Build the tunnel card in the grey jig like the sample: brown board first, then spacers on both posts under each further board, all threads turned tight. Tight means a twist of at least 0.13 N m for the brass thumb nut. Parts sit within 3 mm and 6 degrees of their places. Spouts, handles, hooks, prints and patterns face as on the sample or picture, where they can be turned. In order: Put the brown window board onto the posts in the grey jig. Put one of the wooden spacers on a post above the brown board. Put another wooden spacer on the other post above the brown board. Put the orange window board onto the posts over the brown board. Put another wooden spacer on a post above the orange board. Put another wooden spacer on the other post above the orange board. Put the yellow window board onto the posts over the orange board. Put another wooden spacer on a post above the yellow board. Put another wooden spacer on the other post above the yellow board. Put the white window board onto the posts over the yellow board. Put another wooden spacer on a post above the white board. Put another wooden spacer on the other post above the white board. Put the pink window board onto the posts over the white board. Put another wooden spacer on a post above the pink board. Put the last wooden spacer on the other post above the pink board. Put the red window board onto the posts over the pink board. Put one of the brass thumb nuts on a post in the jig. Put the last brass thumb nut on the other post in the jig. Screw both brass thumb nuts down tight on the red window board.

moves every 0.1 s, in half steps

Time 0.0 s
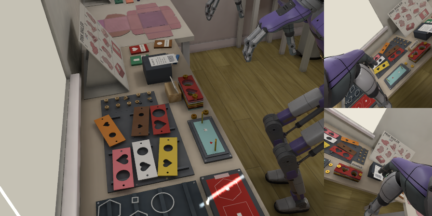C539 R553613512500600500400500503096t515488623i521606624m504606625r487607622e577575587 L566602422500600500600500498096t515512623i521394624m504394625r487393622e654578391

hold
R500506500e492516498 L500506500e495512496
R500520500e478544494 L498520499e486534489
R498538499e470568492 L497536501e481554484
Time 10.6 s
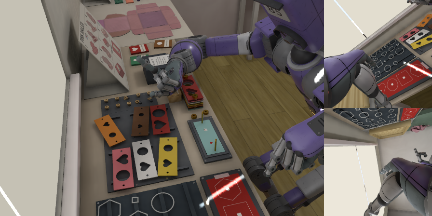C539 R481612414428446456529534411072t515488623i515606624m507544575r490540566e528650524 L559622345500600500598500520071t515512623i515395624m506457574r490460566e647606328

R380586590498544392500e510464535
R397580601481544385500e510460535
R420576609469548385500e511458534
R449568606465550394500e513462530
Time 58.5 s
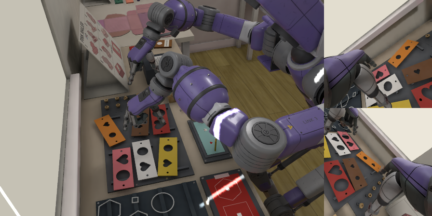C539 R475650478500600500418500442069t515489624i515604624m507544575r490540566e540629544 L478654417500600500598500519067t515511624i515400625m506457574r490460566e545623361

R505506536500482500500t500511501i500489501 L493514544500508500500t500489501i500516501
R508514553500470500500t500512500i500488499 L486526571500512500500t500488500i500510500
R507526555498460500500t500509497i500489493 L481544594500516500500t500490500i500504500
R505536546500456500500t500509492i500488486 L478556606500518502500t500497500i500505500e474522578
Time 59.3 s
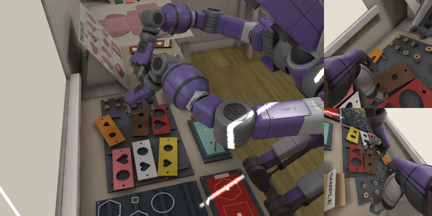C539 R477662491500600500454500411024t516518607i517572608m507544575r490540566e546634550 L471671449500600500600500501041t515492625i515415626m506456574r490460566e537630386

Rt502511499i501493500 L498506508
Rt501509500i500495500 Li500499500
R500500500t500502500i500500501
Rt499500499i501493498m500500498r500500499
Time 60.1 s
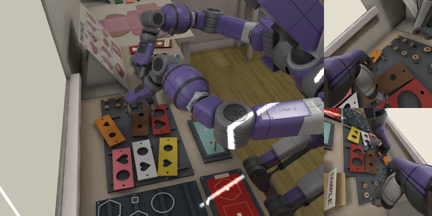C539 R477662490500600500454500411005t517532605i518560606m507544573r490540565e546634550 L471671450500600500600500501043t515493625i515414626m506456574r490460566e537631386

L512500511499500496500
Rr500500501 L526498524500500490500
L536498532501500486500e498482520
L535504530500500488500e499478516
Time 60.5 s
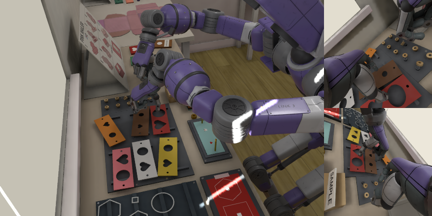C539 R477662490500600500454500411009t517530606i518564607m507544574r490540566e546634550 L477671454507600500600493500043t515493625i515414626m506456574r490460566e537629389

L526514522500500492500e500492512
L514522511e498504508
L505526505500500498500
L500518502
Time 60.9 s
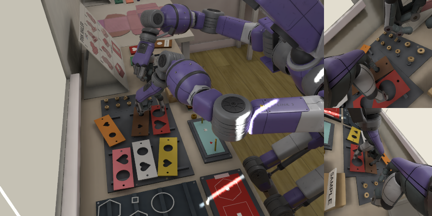C539 R477662490500600500454500411009t517530606i518564607m507544574r490540566e546634550 L481676457511599500599489500043t515493625i515414626m506456574r490460566e537629391

L496508499
L490502500
L484502501
L482500500
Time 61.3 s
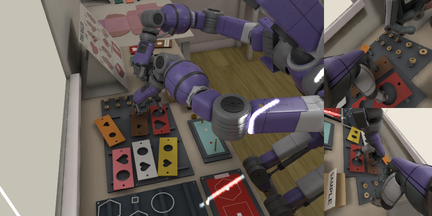C539 R477662490500600500454500411009t517530606i518564607m507544574r490540566e546634550 L478676458511599500599489500043t515493625i515414626m506456574r490460566e537630392

L484500499
L490500500
L496498499
L500488500
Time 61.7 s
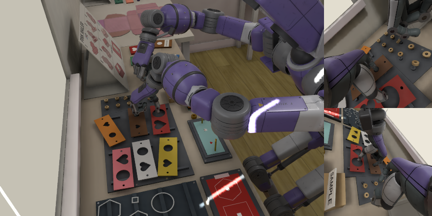C539 R477662490500600500454500411009t517530606i518564607m507544574r490540566e546634550 L476676457511599500599489500043t515493625i515414626m506456574r490460566e537630393

L500478498
L492476490499496504500
L481482482498490508500
L473492472500484510500
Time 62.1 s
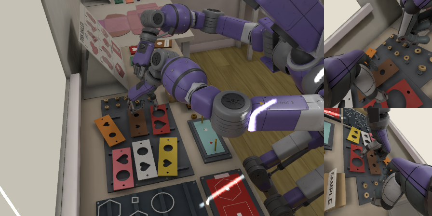C539 R477662490500600500454500411009t517530606i518564607m507544574r490540566e546634550 L474672455508600500600492504043t515493625i515414626m506456574r490460566e537628393

L468500467500480512500
L475504472500484512500
L485504485498490508500
L493502493
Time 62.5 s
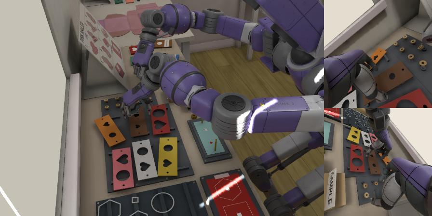C539 R477662490500600500454500411009t517530606i518564607m507544574r490540566e546634550 L469672450500600500599500515043t515493625i515414626m506456574r490460566e537628391

hold
L500500500
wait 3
L498504500
L496510499
L496520499
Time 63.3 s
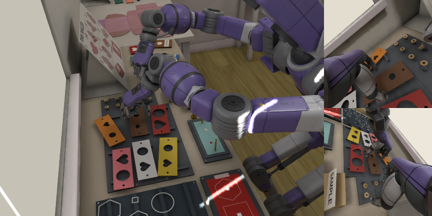C539 R477662490500600500454500411009t517530606i518564607m507544574r490540566e546634550 L468673450500600500599500516043t515493625i515414626m506456574r490460566e537629392

L498528500e500508500
L500524500
L500512500t500498500i500502500
L500506500t500496500i500504500
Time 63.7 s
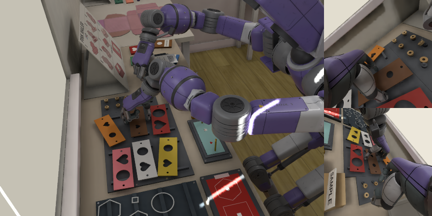C539 R477662490500600500454500411009t517530606i518564607m507544574r490540566e546634550 L468678449500600500599500516043t515493625i515414626m506456574r490460566e537631392

L500504500i500504500
Lt500497500i500504500
Lt500497500i500505500
Lt500497500
Li500503500m500500499r500500499
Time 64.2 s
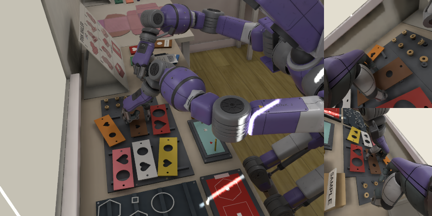C539 R477662490500600500454500411009t517530606i518564607m507544574r490540566e546634550 L468678449500600500599500516037t515490625i515419626m506456574r490460566e537631392

Lm500500497r500500497
Lt500496500i500503500
Lm500500497r500500497
R497504504500504500500
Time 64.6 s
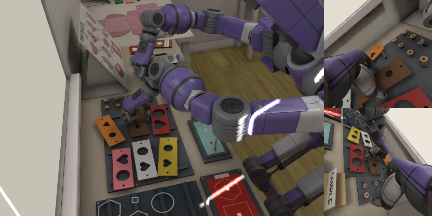C539 R477662490500600500454500411009t517530606i518564607m507544574r490540566e546634550 L468678449500600500599500516036t515489625i515419626m506456571r490460563e537631392

R495512505500510500500 L500498500
R495526503500514500500 L502492500
R500540502500516500500 L505484497
R502546500500510500500 L518468491
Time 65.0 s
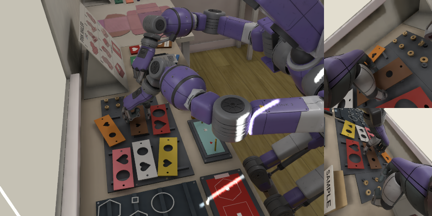C539 R477668491500600500445500416009t517530606i518564607m507544574r490540566e548636551 L469676449500600500599500516036t515489625i515419626m506456570r490460562e537630391

R500542500 L536452485500498500500
R500530500 L556444475
R500516500 L574450466e510470439
R500506500 L586466460500498498500e516474430
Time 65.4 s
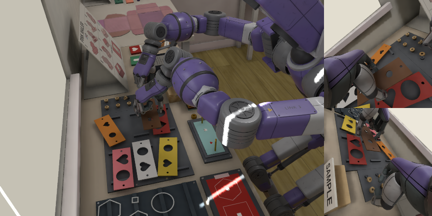C539 R477674491500600500445500416009t517530606i518564607m507544574r490540566e549637552 L480666444499600500599501517036t515489625i515419626m506456570r490460562e538625380

L592480458
L599492455500498498500
L599498455
L599500455498498498500e524496444
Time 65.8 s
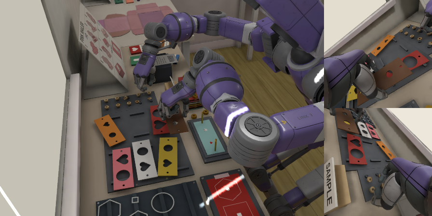C539 R476674491500600500445500416009t517530606i518564607m507544574r490540566e549637552 L504663433499600500598501518036t515489625i515419626m506456570r490460562e543623365

L597502457498496498500e525490450
L585500462e525476460
L569500471e522468470
L545502481e516476483
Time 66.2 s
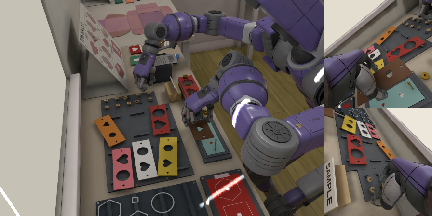C539 R477674491500600500445500416009t517530606i518564607m507544574r490540566e549637552 L519663426499600500598501520036t515489625i515419626m506456570r490460562e548619356

L522502490e510480492
L509502496
hold
hold
hold
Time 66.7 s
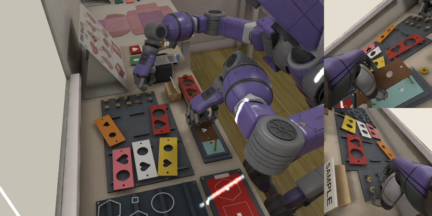C539 R476674491500600500445500416009t517530606i518564607m507544574r490540566e549637552 L522663425500600500598500520036t515489625i515419626m506456570r490460562e550616354

R500502500
R502506500498502502500
R502510500
R502512500498500502500
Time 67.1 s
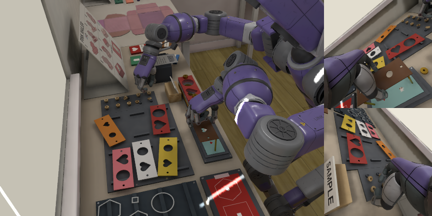C539 R477675491499600499444498417009t517530606i518564607m507544574r490540566e550637552 L522663425500600500598500520036t515489625i515419626m506456570r490460562e550616354

R500512500
R500512500
R500512500
R500512500
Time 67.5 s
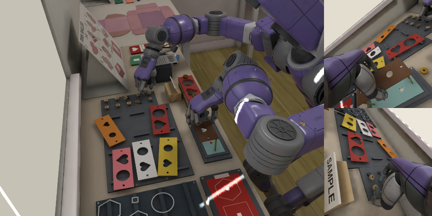C539 R477678491499600498445498417009t517530606i518564607m507544574r490540566e550638553 L522663425500600500598500520036t515489625i515419626m506456570r490460562e550616354

R500512500
R500512500
R500512500
R500512500
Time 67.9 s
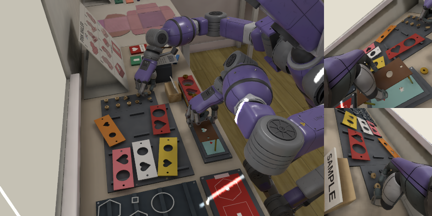C539 R477681491499600498445498417009t517530606i518564607m507544574r490540566e551639553 L522663425500600500598500520036t515489625i515419626m506456570r490460562e550616354

R500510500
R500510500
R500510500
R500508500
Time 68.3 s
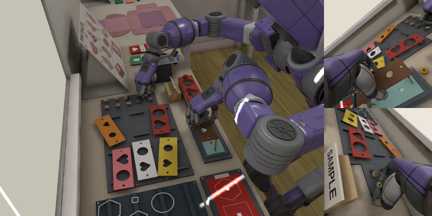C539 R477683491499600498445498417009t517530606i518564607m507544574r490540566e551640553 L522663425500600500598500520036t515489625i515419626m506456570r490460562e550616354

R500506500
R500504500
R500500500
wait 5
R500498500502500498500 L504500501
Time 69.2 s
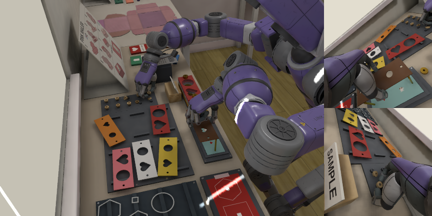C539 R477683491499600498445498417009t517530606i518564607m507544574r490540566e551640553 L523663425500600500598500520036t515489625i515419626m506456570r490460562e550616354

R500494500505500497500 L508500502
R500492500 L518500504
R500494500t500503500i500498500 L525500505502502500500e502488500
Rt500505500i500495500 L524500505e504482501
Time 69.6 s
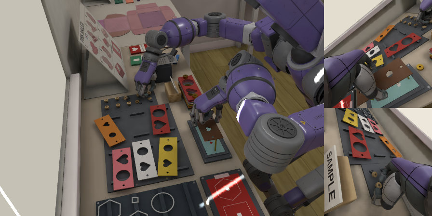C539 R477682491500600500445500417007t518531606i518563607m507544574r490540566e550640552 L527663426499600501598500519036t515489625i515419626m506456570r490460562e550615354

R500500500 L518502502
Rt500501500i500498500 L510506502
Rt500499499i500499499m500500499r500500499 L504512501
Rm500500497r500500497 L500514500
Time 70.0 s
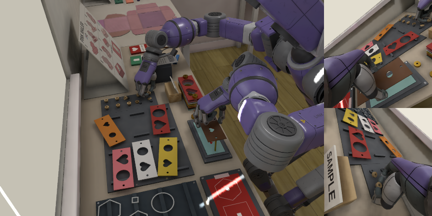C539 R477682491500600500445500417005t517532606i518561608m507544574r490540566e550639552 L529665426500600501598500519036t515489625i515419626m506456570r490460562e550615355

Rt500501499i500498499 L500512500
Rm500500497r500500497 L500508500
Rr500501498 L500506500
Rt500502500m500500498
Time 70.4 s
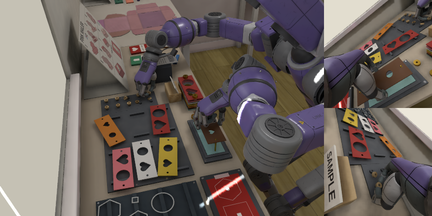C539 R477682491500600500445500417005t517532606i518561607m507544570r490541562e550639552 L529667426500600501598500519036t515489625i515419626m506456570r490460562e549616355

hold
hold
R500494500 L500506500
R500486500 L498516500
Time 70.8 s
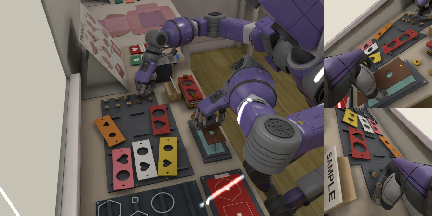C539 R477681491500600500445500417005t517533606i518561607m507544569r490541562e550639552 L529668426499600501598500519036t515489625i515419626m506456570r490460562e549616355

R501466496500498500500 L500532500
R506446491500496500500 L500542500
R518434473500492500500 L500540500
R530434451500486500500 L502530500t500498500m500500499r500499499
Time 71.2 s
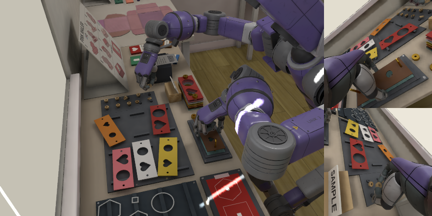C539 R480669487500600500449500414005t517533606i518561607m507544569r490541562e549637551 L528676426500600501598500519036t515489625i515419626m506456570r490460562e548622355

R545450430500476500500 L500516500t500499500i500501500r500499500
R557470412500470500500 Lt500501500i500499500m500500501r500501500
R563486401500468500500e469498473 L500498500t500501500i500498500m500500501r500501501
R566496395500466498500e466498468 L501490496t500502500i500497500
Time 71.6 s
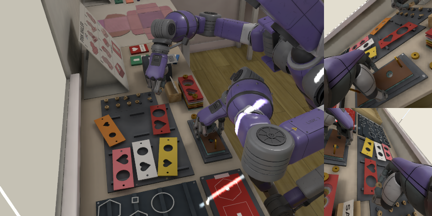C539 R492663468499600501469500405005t517533606i518561607m507544569r490541562e543636547 L529676426499600501598500519038t515491625i515418626m506456570r490460562e548623355

R568500396500466498500 L499472484500508500500t500503500i500497500
R568500396500466500500 L499454465500518500500t500504500i500494500m500500501r500500501e542466445
R566500397498468500500 L498442438500532500500m500500502r500500502
R566500397498468500500 L498436418500544500500m500500503r500500503
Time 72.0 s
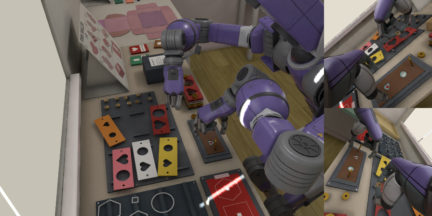C539 R507663445499600500493500400005t517533606i518561607m507544569r490541562e533637536 L528666416500600501600500501045t515494625i515412626m506456572r490460564e558618343

R566500397500466500500e454502427 L500444402500552500500
R568500398500466500500e454498415 L500458392500558500500
R566500399498468498500e459500412 L499476385498562500500m500500501
R565502401498468498500 L497490385498562500500
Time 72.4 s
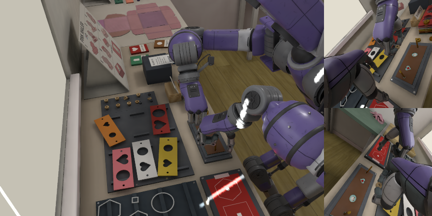C539 R522664422500600500519500402005t517533606i518561607m507544569r490541562e523638518 L528658393500600500591500458046t515495625i515412626m506456574r490460566e589621322

R554506417500474500500 L496498389500558500500
R542510435500478500500 L497500395500556500500
R527514459498486500500 L500500412500548502500
R515514478498494500500 L500500433498538502500
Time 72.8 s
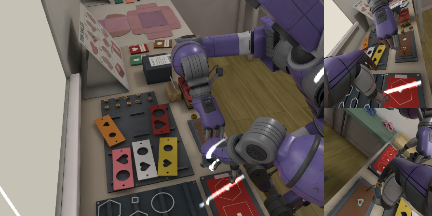C539 R530666410500600500533501405005t517533606i518561607m507544569r490541562e519639502 L528658372500600501569501427046t515495625i515412626m506456574r490460566e605626317

R506508493 L500500461498524502500
L500502480498512500500
hold
L500500498500502500500
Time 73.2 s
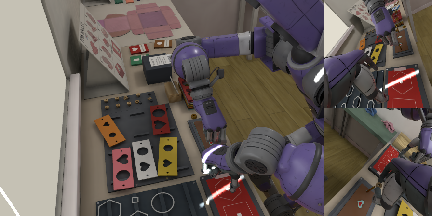C539 R530667409500600500533500406005t517533606i518561607m507544569r490541562e519640501 L528658367500600500562500422046t515495625i515412626m506456574r490460566e606627317

hold
hold
R502502502
R503504505
R505506503
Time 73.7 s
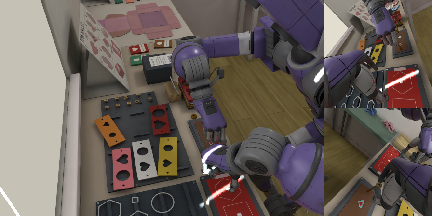C539 R531667409500600500533500406005t517533606i518561607m507544569r490541562e519640502 L528658367500600501562501421046t515495625i515412626m506456574r490460566e606627317

R504512503
R502516502
R500518500
R500524500
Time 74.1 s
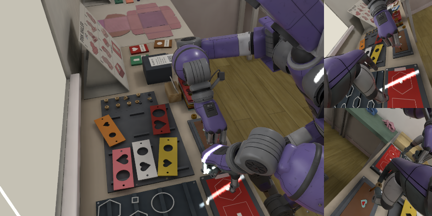C539 R531670410500600500533500406005t517533606i518561607m507544569r490541562e519642503 L528658367500600501562501421046t515495625i515412626m506456574r490460566e606627317

R500532500
R500540500
R500540500t501502499i500499500
R500530500t500501500
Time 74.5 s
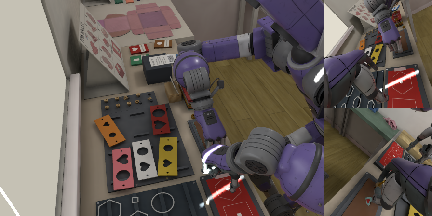C539 R531678410500600500533500406005t518533606i518561608m507544569r490541562e521647504 L528658367500600501562501421046t515495625i515412626m506456574r490460566e606627317

R500516500t500499500i500501500
R500500500t500498500e500492502
R500486500t500498500i500502499
R500464500
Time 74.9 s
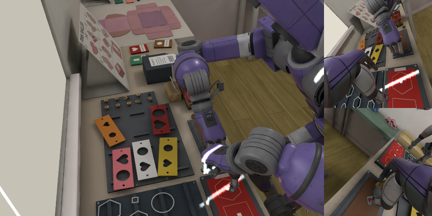C539 R531679410500600500533500406007t518531606i518562607m507544569r490541562e521646504 L528658367500600501562501421046t515495625i515412626m506456574r490460566e606627317

R497446504i500501500m500500501r500500501
R485438513500504500500i500501501m500500503r500499502
R470440527500510500500m500500504r500499503
R450458545500516500500
